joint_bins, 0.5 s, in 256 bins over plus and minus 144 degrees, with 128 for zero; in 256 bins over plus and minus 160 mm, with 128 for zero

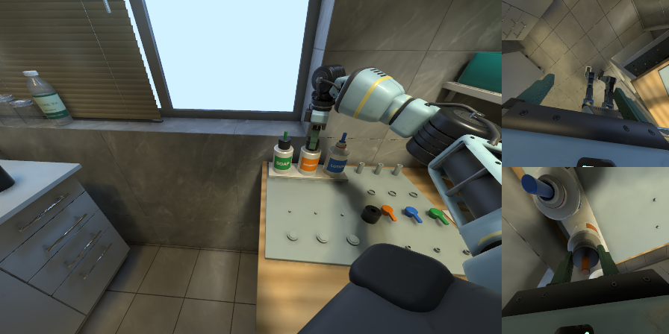R joints 128 62 -84 66 -92 102 -35, 560 -539 151, 0 0 -100, -62 78 0, 44. L joints 15 136 53 113 141 -94 53, 363 236 351, 0 0 -100, 0 -100 0, 110. Torso joints 341. Base. Head -33 36. Camera 209 -48 456, 67 -44 -59, -54 -84 0

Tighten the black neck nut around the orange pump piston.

128 128 127 128 129 127 136 92 128 128 128 128 128 128 128 255 130 128 128 128 128 128
